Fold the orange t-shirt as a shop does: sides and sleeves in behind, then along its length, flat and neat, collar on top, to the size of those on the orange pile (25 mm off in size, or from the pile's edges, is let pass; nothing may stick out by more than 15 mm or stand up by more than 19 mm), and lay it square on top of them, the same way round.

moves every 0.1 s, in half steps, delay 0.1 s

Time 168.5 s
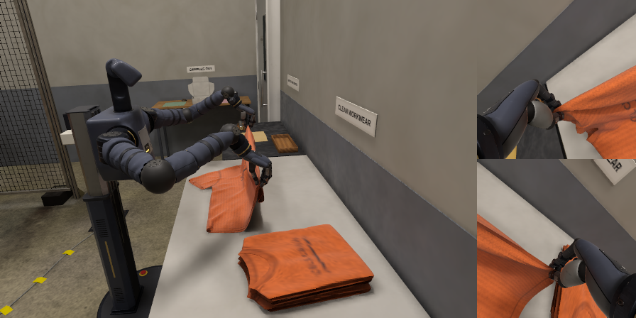C521 R515623503500600500600500505002t515534625i522550626m505551626r488547622l472549609e440585438 L509611655500600500400500494000t515466625i521451625m506451625r487453621l472451609e419597684

R501500498 L502500510
R503500497 L502500513
L501500511500502500500
R501502496500498500500 L501502511
L501500511
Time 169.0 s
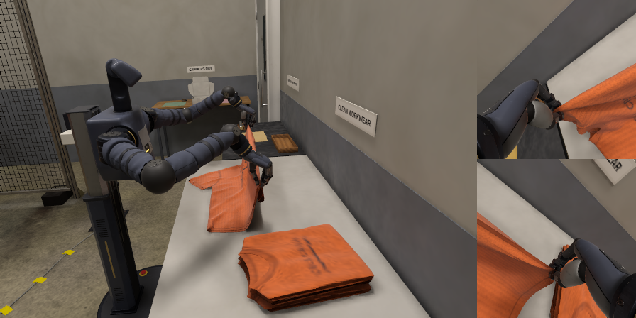C521 R515623503500600500600500505002t515534625i522550626m505551626r488547622l472549609e440585438 L509611657500600500400500495000t515466625i521451625m506451625r487453621l472451609e418597684

L501500508
hold
hold
hold
hold
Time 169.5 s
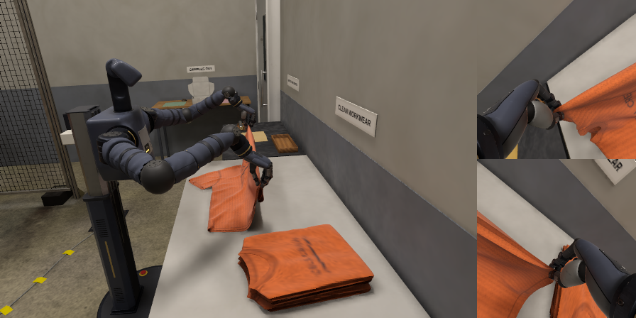C521 R515624502499600500600501506002t515534625i522550626m505551626r488547622l472549609e440585438 L510611659500600500400500494000t515466625i521451625m506451625r487453621l472451609e418597684

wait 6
R504502498 L504504501
R508506499 L510508501
R510510501 L514514502501500498500
R513512500 L517516501500500497500
R514514499 L519518503500500497500
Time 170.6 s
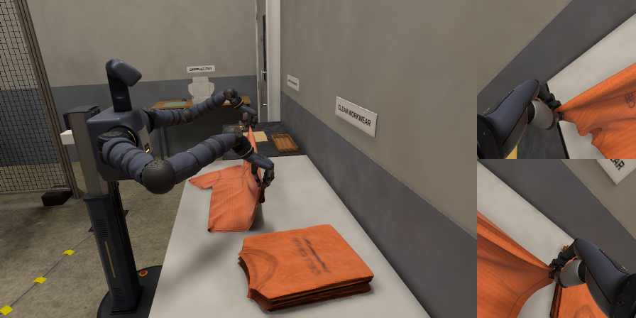C521 R517625503499600500600501506002t515534625i522550626m505551626r488547622l472549609e441586439 L512614659501600500400501495000t515466625i521451625m506451625r487453621l472451609e419597684

R514514499 L520520501501500496500
R516516500500500497500 L521522502501500496500
R517518501 L524524502500500494500
R518518500 L526526501500500494500
R521518500 L527528502501500496500
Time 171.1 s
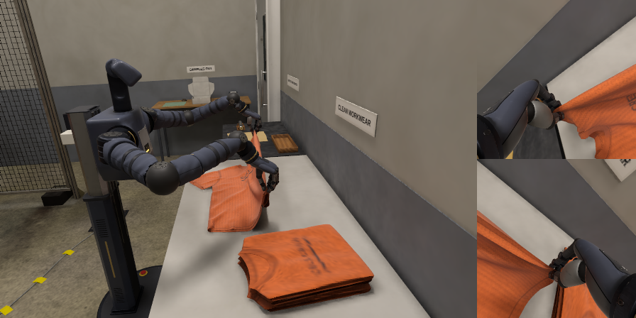C521 R522630503500600500600500506002t515534625i522550626m505551626r488547622l472549609e443587441 L519620659505600500400505495000t515466625i521451625m506451625r487453621l472451609e420600682

R521520500 L529530503501500496500
R521522500 L529532503501500493500
R521524500 L529532503501500493500
R520524501 L530532502501500493500
R523524501 L530534502501500493500
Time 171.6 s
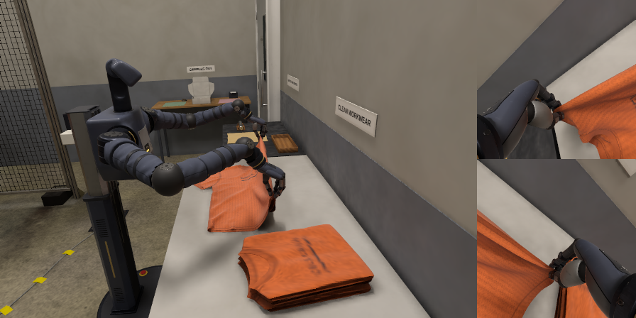C521 R527635503500600500600500506002t515534625i522550626m505551626r488547622l472549609e445590444 L526627660509600501401509495000t515465625i521451625m506451625r487453621l472451609e423604679

R524526499 L531534503501500493500
R523526501 L533534502501500493500e512508489
R521526500 L533536502501500493500
R521526500 L530534502499500492500
R521526500 L530536502499500492500
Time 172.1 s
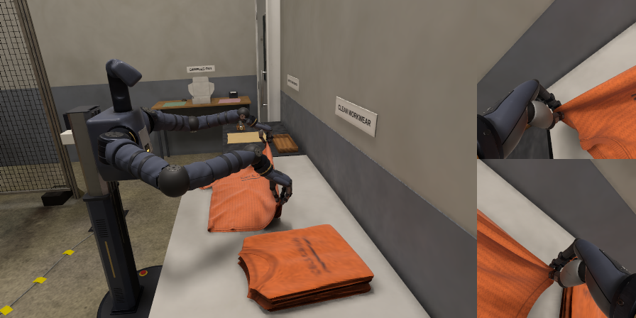C521 R534643503500600500600500506002t515534625i522550626m505551626r488547622l472549609e449593447 L536638660516599501401516495000t515465625i521451625m506451625r487453621l472451609e427608675

R521526500 L530536502501500493500
R523526501 L530536505501500493500
R521526500 L529536503501500493500
R518526500 L528536500501500493500
R518526500 L527534502501498493500
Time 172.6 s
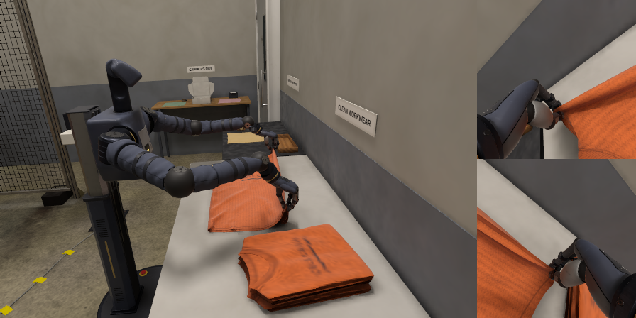C521 R540651504500600500600500506002t515534625i522550626m505551626r488547622l472549609e452596452 L545649661522597501403522495000t515465625i521451625m506451625r487453621l472451609e431612670

R518524500 L526534501501498493500m499509496
R517524501 L524532502501500493500
R516524500 L524530502501500493500
R514522502 L526526501499500492500t504467486
R514520499 L524524502501500493500
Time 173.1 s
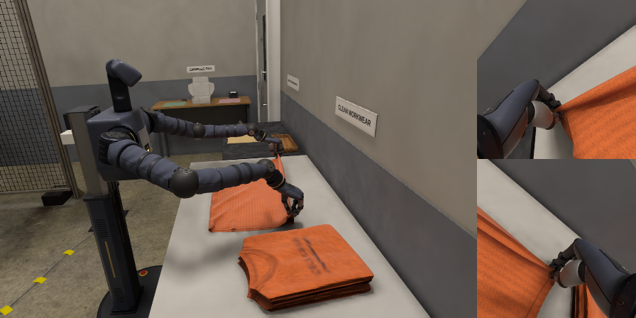C521 R545658504500600500600500506002t515534625i522550626m505551626r488547622l472549609e454599457 L553658661528596502404528495000t515465625i521451625m504452625r487453621l472451609e435616664

R514518499 L523520501501500493500
R511516499 L521518500501500493500i498518491m501509495
R510516501 L520516501501500493500
R509514502 L519514503501500493500
R508512499 L517510501
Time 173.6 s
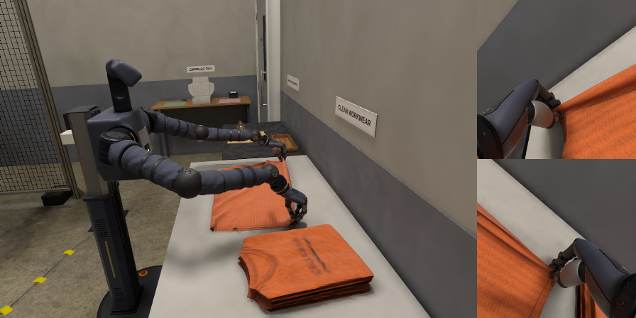C521 R549663504500600500600500506002t515534625i522550626m505551626r488547622l472549609e456602461 L559663661535594502406535495000t515464625i521449626m502452625r487453621l472451609e440617657

R507510501 L514508502501500496500i498520491
hold
hold
hold
Lt503467485
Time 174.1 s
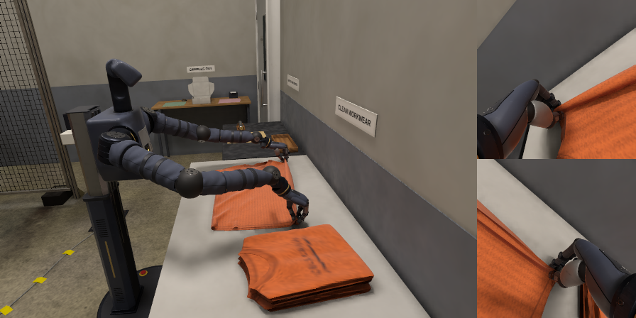C521 R550664504500600500600500506002t515534625i522550626m505551626r488547622l472549609e457603463 L561664661537593502407537495000t515464625i522450626m502452625r487453621l472451609e443617653

hold
R501500498 L501502498500498503500
L500502494499498504500
L502502491499500507500
L502502491500500513500
L502500491499500510500
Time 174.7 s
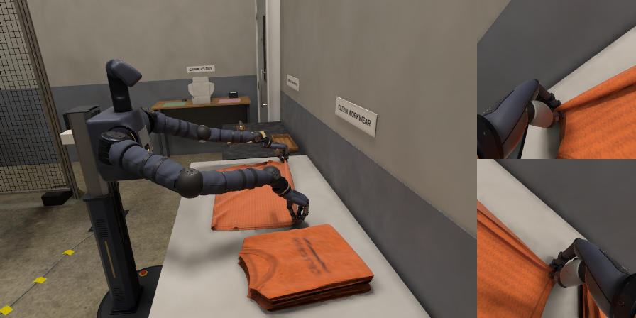C521 R550664504501600500600499506002t515534625i522550626m505551626r488547622l472549609e457603463 L561665660534594502406534495000t515464625i522450626m502452625r487453621l472451609e444616652

hold
hold
hold
hold
L500498500t503468485i497519491
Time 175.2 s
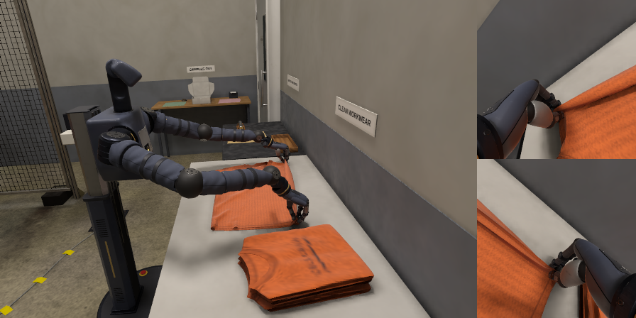C521 R550664504501600500600499506002t515534625i522550626m505551626r488547622l472549609e457603463 L562665659529596502405529494000t515464625i522450626m502452625r487453621l472451609e446614650

Lt502479492i499508497m502501499r499492502l498493502
L499498502t500503499i500487502m500483502r499479503l497481503
Lt499524500i500471501m501467501r500468501l500466500
Lt499531500i500468500m501467499r500471499
Lt500526500i499479498m502479498r501483498
L501498498t500510499i499489498r501492498l502492498
